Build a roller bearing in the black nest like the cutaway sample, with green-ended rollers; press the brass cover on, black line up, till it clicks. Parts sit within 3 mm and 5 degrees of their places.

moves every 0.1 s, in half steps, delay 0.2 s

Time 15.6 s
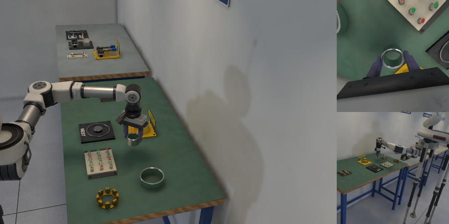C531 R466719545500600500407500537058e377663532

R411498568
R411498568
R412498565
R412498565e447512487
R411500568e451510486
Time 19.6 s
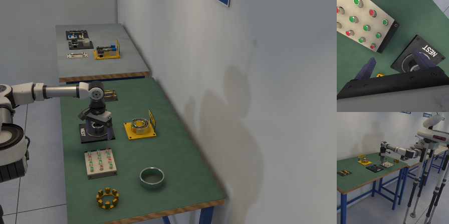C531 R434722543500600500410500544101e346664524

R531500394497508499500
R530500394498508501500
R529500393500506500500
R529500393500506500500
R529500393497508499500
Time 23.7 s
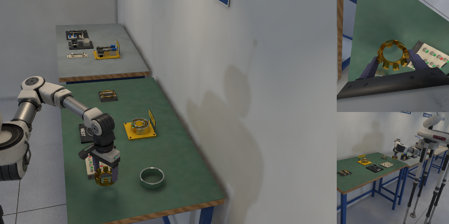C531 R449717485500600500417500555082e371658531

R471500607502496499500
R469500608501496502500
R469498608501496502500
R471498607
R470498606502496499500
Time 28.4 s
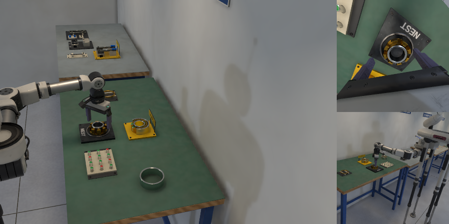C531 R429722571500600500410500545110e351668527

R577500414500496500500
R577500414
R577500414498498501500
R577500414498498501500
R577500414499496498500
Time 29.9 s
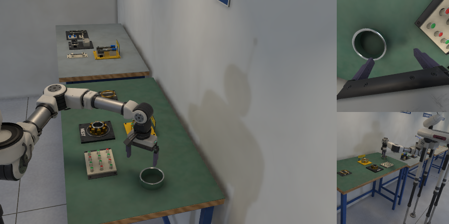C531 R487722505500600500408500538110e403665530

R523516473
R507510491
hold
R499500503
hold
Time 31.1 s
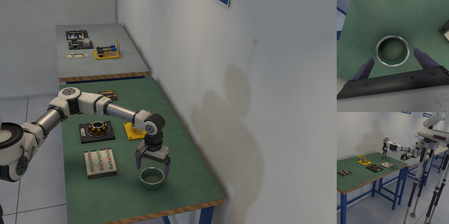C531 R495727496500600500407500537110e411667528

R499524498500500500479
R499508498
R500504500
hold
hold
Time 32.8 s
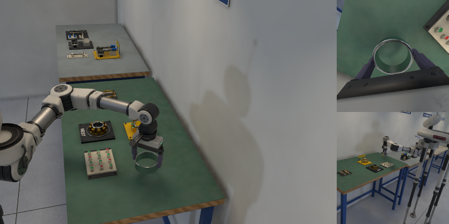C531 R485717506500600500407500537100e398664531

R423498586
R423498586
R423498586
R424498588
R422498589
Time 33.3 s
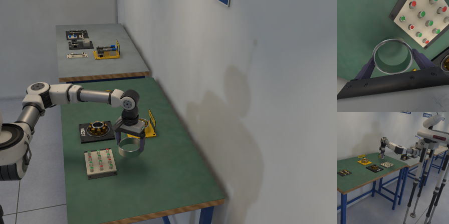C531 R466717529500600500407500537100e376665532

R423496586
R423496586
R423496586
R423498586
R423498586
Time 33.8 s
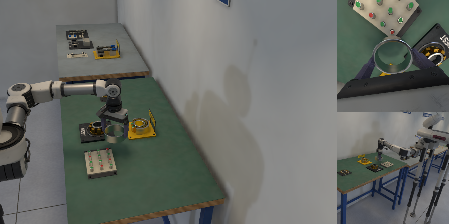C531 R446717551500600500407500537100e359666529

R423498586
R424498584
R438504569
R454508552
R477508527
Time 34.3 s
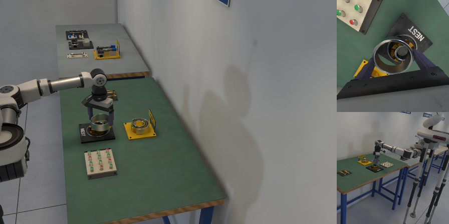C531 R427718572500600499407501537100e350667526

R493504509
hold
R502498499
hold
hold
hold
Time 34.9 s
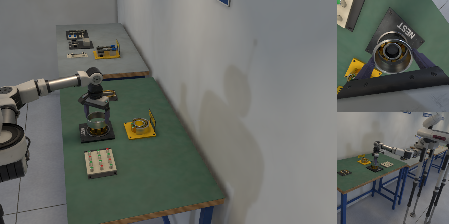C531 R424720576500600500407500537100e350668526

R501500497
R500504496
R499516498
R499528498
R500536500
R500534500
R500524500
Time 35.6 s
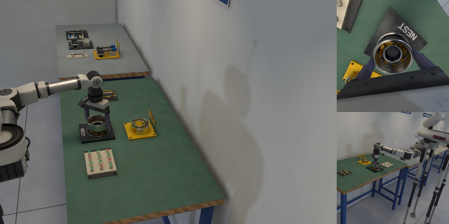C531 R425726576500600500407500537100e349670526

R499516498
R500508500
R500506500500500500511
hold
R500502500
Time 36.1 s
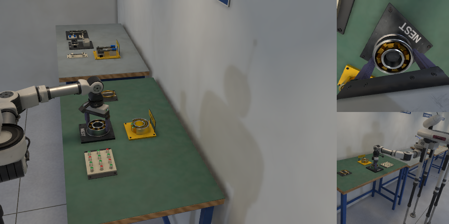C531 R425730576500600500407500537100e349673526

hold
R500502500
hold
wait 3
R500472500
R500448496500500500460
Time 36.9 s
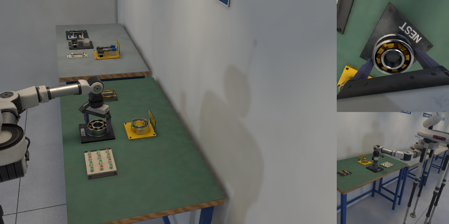C531 R425731576500600500407500537110e349673526

R503450477500500500460
R509474453500500500460
R516490424e479504491
R521498405e479508491
R522500393500500500460e481500491
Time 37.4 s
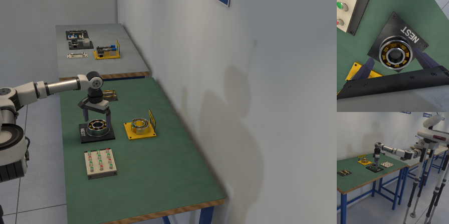C531 R426722569500600500407500537106e346669525

R522500391498500501460e489496494
R522506391498500501460
R521512396497500499460
R515526418497500499465
R511532448
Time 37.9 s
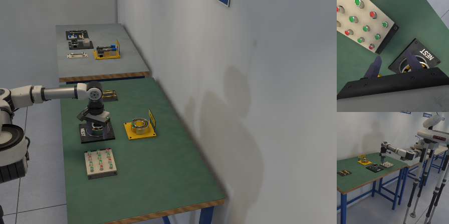C531 R431723542500600501407500537052e343669524

R505526476
R502516490500500500500
hold
hold
hold
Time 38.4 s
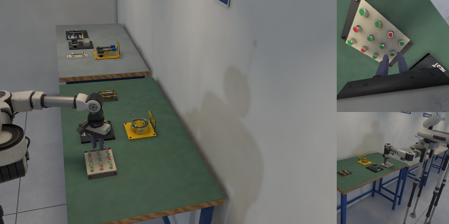C531 R433728532500600500407500537024e343672524

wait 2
R501510502
R501518502
R501518502
R500510500500500500485
R500506500
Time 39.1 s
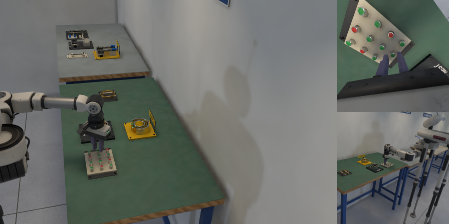C531 R433731533500600500407500537024e343673524

hold
hold
hold
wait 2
R500484500
R498466501
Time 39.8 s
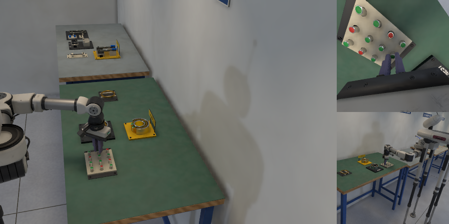C531 R433732533500600500407500537013e343673524

R498444505
R495432515
R490444539
R481468564
R476488584
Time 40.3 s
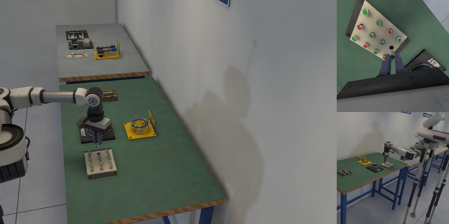C531 R432719536500600500407500537013e343667523

R473496596
R472500599
R473504596
R479510578
R485514556
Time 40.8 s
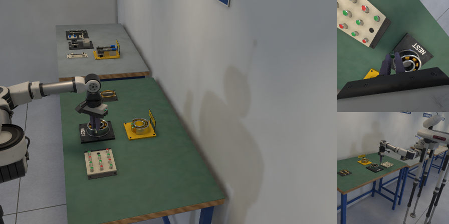C531 R426718559500600499407501537013e343667523

R493512529
R498508510
hold
hold
hold
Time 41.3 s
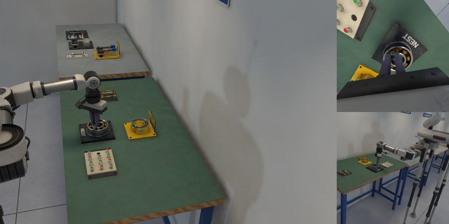C531 R424720567500600500407500537013e345668524

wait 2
R502502499
R502506499
R502514499
R502520499
R500522500
R500520500501500502511
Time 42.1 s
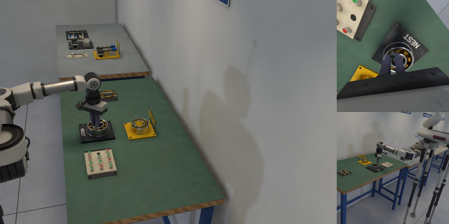C531 R424723567500600500407500537013e345669524

R500512500
R500506500
hold
hold
hold
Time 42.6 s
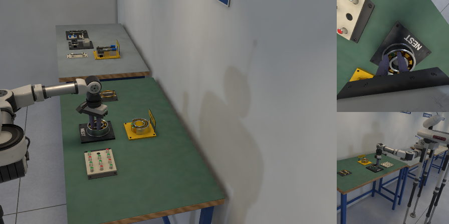C531 R424726567500600500407500537024e345670524

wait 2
R500488485
R501478465
R500480437e476500488
R499490416e467502483
R498498403
R498502401
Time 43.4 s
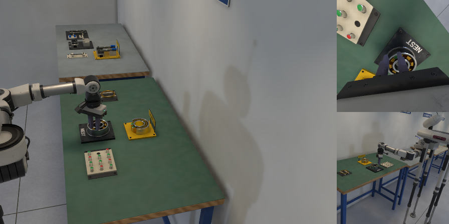C531 R424722558500600500407500537024e341670522

R498508401
R499518405497500499500
R500528428
R501534456
R499528481
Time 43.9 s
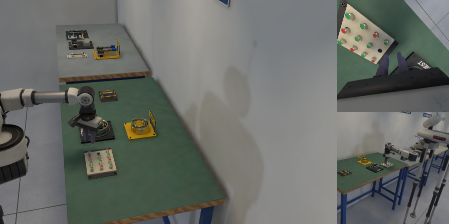C531 R423724533500600500407500537024e334671519

R500516494
hold
hold
hold
hold
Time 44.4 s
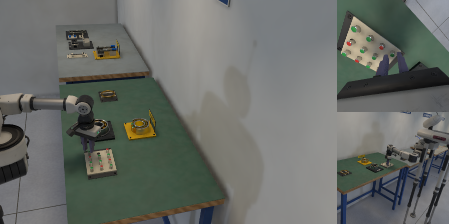C531 R423729530500600500407500537024e334672519

hold
R500506500
R502512499
R501514497
R502510499
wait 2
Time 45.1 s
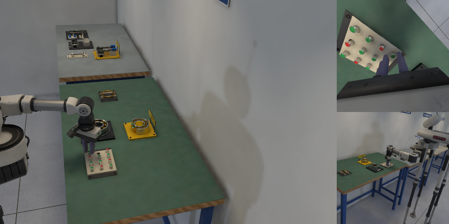C531 R424732529500600500407500537024e334674519

R498500501500500500485
hold
R499502498
hold
hold
hold
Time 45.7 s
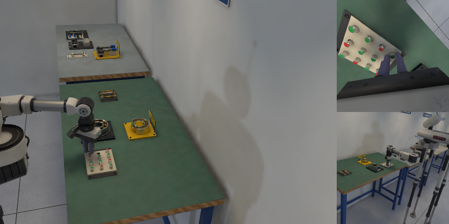C531 R424732529500600500407500537013e334674519

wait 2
R500486500
R501466502
R501440508
R503428518
R507444547
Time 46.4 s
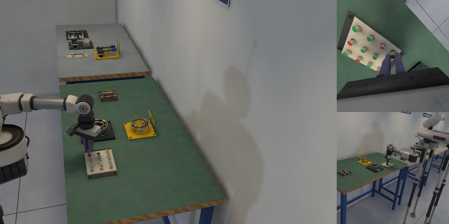C531 R424725530500600500407500537013e334670519

R513470577
R518490599
R519496607
R520500609
R519504607
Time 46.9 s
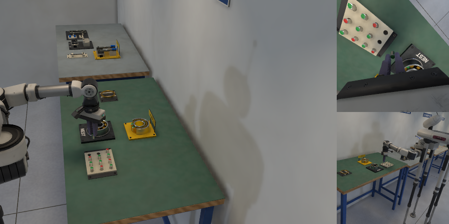C531 R427717549500600499407500537013e342667523

R516510589
R511514567
R507514536
R502510514
hold
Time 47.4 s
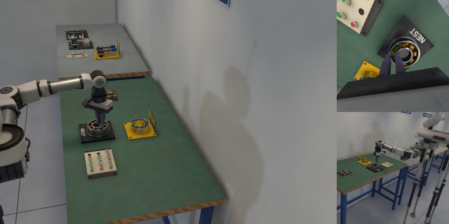C531 R430719569500600499407500537013e351668527

R499502498
hold
hold
hold
R500512500
R502522499
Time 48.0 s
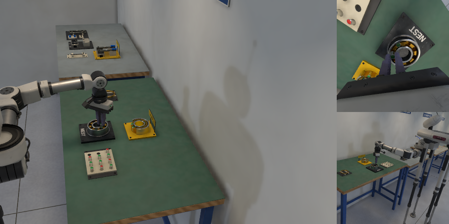C531 R430720569500600500407500537013e351668527

R502526499
R500520500500500500511
R500514500
hold
hold
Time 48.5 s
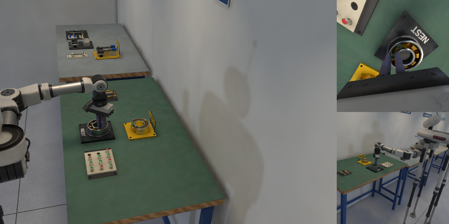C531 R431725569500600499407500537013e351670527

hold
R500500500
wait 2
R502488480
R506476456
R510478424e479494491
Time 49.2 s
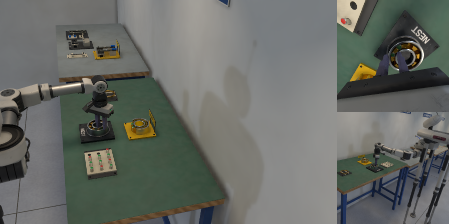C531 R431725568500600499407500537024e351670527

R510492400e476500490
R513500386e479502491
R514502384500500500500e484502494
R514506384
R514514388
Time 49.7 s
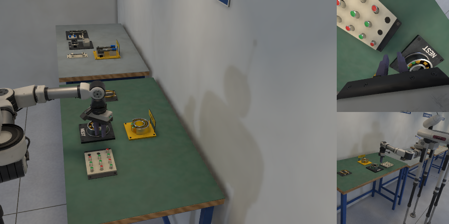C531 R434722543500600500407500537024e346669525

R509528414
R507538443
R504532472
R502516488
R500504500
